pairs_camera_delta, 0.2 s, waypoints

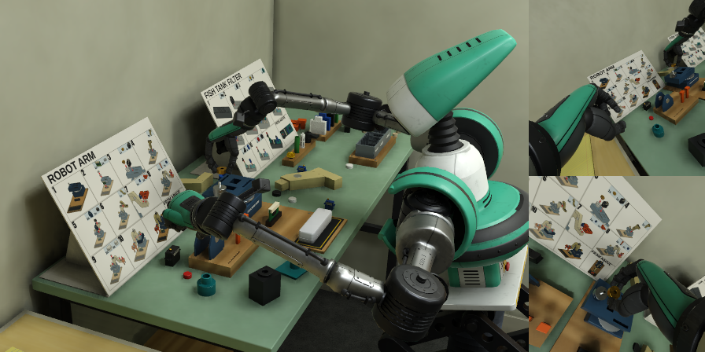R -108 -21 1849, -1 92 40, -93 -15 34, 20, tips 16 28 124, 24 64 126, 7 64 126, -10 43 56, -22 41 51. L -137 100 1412, -7 56 82, 66 65 -39, 9, tips 15 -30 124, 15 -64 125, 6 -43 74, -9 -40 66, -21 -39 60. Base. Camera 910, 2 -91 -41

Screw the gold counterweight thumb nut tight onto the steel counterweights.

R: position x=-6 y=+16 z=-3 rotation rx=-0.1 ry=-0.2 rz=+0.4 grip=-14 thumb thumb_x=+0 thumb_y=+8 thumb_z=-2 index index_x=-1 index_y=-4 index_z=-1 middle middle_x=-1 middle_y=-5 middle_z=-2 ring ring_x=+0 ring_y=+0 ring_z=+0 little little_x=+1 little_y=+0 little_z=+0 | L: position x=+0 y=-1 z=+0 rotation rx=-0.7 ry=-0.3 rz=-0.3 grip=+1 thumb thumb_x=+0 thumb_y=+1 thumb_z=+1 index index_x=+0 index_y=+0 index_z=+0 middle middle_x=+0 middle_y=+0 middle_z=+0 ring ring_x=+0 ring_y=+0 ring_z=+0 little little_x=+0 little_y=+0 little_z=+0 | base forward=+0 left=+0 turn_left=+0.0
